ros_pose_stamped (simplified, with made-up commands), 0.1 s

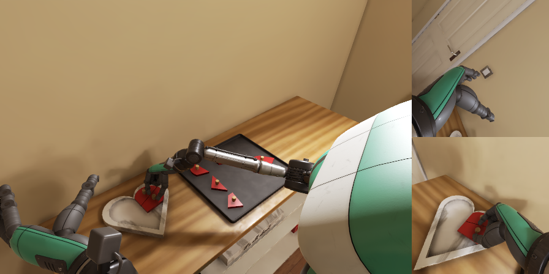R 576 -299 45, 9 39 -92, 98 -20 1, 14, tips 16 26 125, 15 67 125, 7 43 67, -10 40 60, -22 41 54. L 518 43 439, 61 -79 3, -79 -61 -4, 96, tips 15 12 123, 21 -106 124, 4 -106 125, -13 -107 122, -28 -104 102. Base. Camera 211 227 748, 27 -76 -60, -94 -35 3
right_pose: {position: {x: 0.5763, y: -0.2986, z: 0.0454}, orientation: {x: -0.759, y: -0.619, z: -0.161, w: 0.125}}
right_gripper: {position: 0.0144}
right_thumb: {thumb_x: 0.0155, thumb_y: 0.0255, thumb_z: 0.1248}
right_index: {index_x: 0.0152, index_y: 0.0666, index_z: 0.1254}
right_middle: {middle_x: 0.0067, middle_y: 0.0433, middle_z: 0.0670}
right_ring: {ring_x: -0.0102, ring_y: 0.0401, ring_z: 0.0602}
right_little: {little_x: -0.0220, little_y: 0.0411, little_z: 0.0539}
left_pose: {position: {x: 0.5182, y: 0.0432, z: 0.4391}, orientation: {x: 0.618, y: -0.321, z: 0.651, w: 0.304}}
left_gripper: {position: 0.0960}
left_thumb: {thumb_x: 0.0151, thumb_y: 0.0120, thumb_z: 0.1231}
left_index: {index_x: 0.0211, index_y: -0.1057, index_z: 0.1242}
left_middle: {middle_x: 0.0040, middle_y: -0.1062, middle_z: 0.1253}
left_ring: {ring_x: -0.0126, ring_y: -0.1069, ring_z: 0.1215}
left_little: {little_x: -0.0281, little_y: -0.1044, little_z: 0.1022}
base: {forward: 0.0000, left: 0.0000, turn_left: 0.000}

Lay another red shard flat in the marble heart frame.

right_pose: {position: {x: 0.5764, y: -0.2986, z: 0.0454}, orientation: {x: -0.759, y: -0.619, z: -0.161, w: 0.125}}
right_gripper: {position: 0.0140}
right_thumb: {thumb_x: 0.0151, thumb_y: 0.0258, thumb_z: 0.1243}
right_index: {index_x: 0.0149, index_y: 0.0681, index_z: 0.1253}
right_middle: {middle_x: 0.0067, middle_y: 0.0436, middle_z: 0.0692}
right_ring: {ring_x: -0.0104, ring_y: 0.0400, ring_z: 0.0637}
right_little: {little_x: -0.0214, little_y: 0.0398, little_z: 0.0575}
left_pose: {position: {x: 0.5183, y: 0.0433, z: 0.4391}, orientation: {x: 0.618, y: -0.321, z: 0.651, w: 0.304}}
base: {forward: 0.0000, left: 0.0001, turn_left: 0.000}
